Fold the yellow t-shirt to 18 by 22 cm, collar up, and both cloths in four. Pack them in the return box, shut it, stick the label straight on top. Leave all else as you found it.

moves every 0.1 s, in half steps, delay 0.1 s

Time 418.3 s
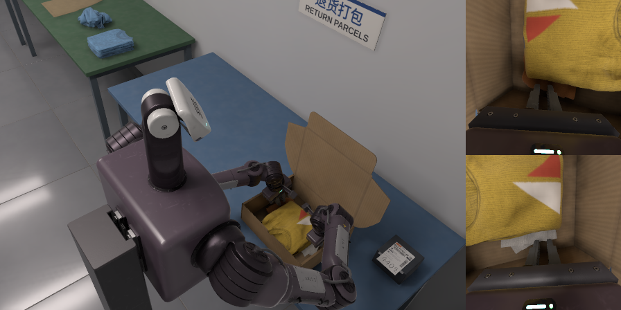C545 R593805449522595522575469558014e567720360 L557805494526595517425531441014e460743451

L498504499
hold
R498498499
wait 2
R496498502 L499498497
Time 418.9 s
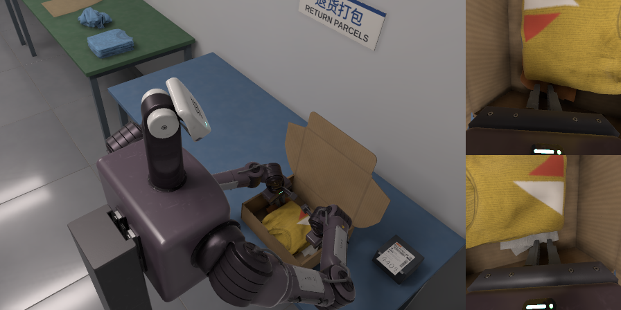C545 R592807450522595522575469558014e567720360 L558807494526595517425531441014e460743452

R493498503502500501500 L502498494499502497500
R491498506503498502500 L504498491498502496500
R490498508506498502500 L504498491496502495500
R491498510508498503500 L504498491496502495500
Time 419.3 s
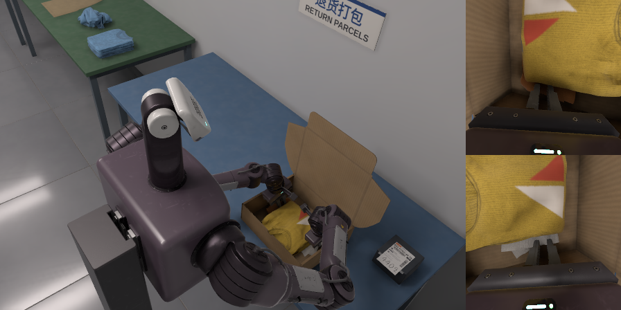C545 R591807451521595524575469558014e566721360 L559807493528595516425531441014e460744451

R492498509508498503500 L504498491494504494500
R490498508506498502500 L505498489496504492500
R489498509508496503500 L505500489496504492497
R490498508508496503500 L506498492494502494500
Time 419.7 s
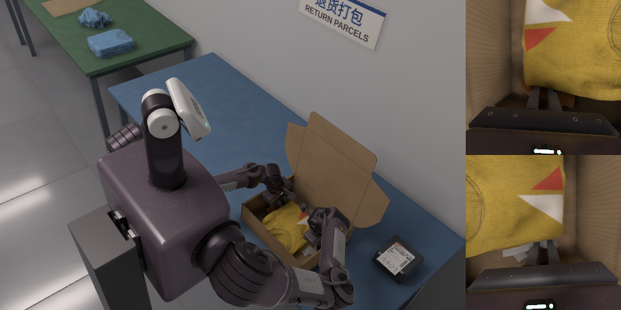C545 R589807453519594529575467558014e566721359 L560807491533594511425533442014e460744449

R494498506508498503497 L504498493494502494500
R497498505505498503500 L503498495496504495496
R499496504 L504496498498502496509
R502494508502500501500 L508494503
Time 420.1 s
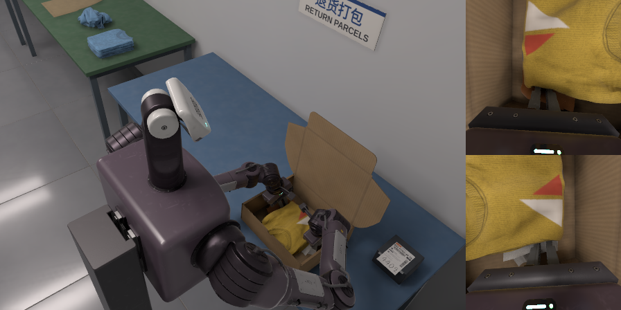C545 R589807455516593534574466558011e566722358 L561807490537593507425534443010e460744447

R506494506 L507494504
R507494504 L507494504
R504496505 L505494503
R502496504 L503494502
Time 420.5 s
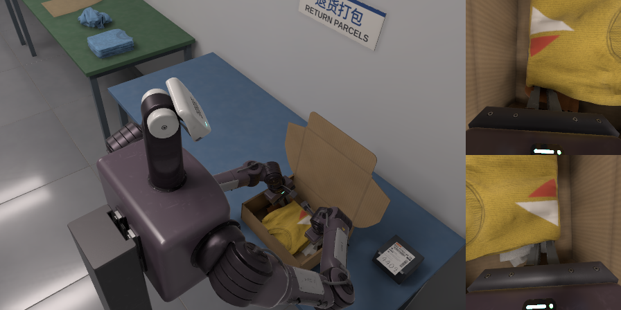C545 R590806456516593534575466557011e566721359 L563806491537593507426534442013e462744448

hold
hold
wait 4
L500498500
R499498502 L502498501
